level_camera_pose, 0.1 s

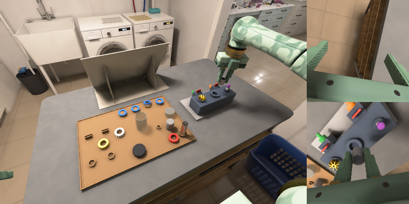R 321 364 525, -1 100 -1, 100 1 -10, 23. L -493 446 117, -18 91 38, 91 0 42, 110. Base. Head -25 44. Camera 526, 0 70 72, 100 0 0
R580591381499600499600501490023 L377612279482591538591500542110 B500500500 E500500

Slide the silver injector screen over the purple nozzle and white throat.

R592593385500600500600500491015
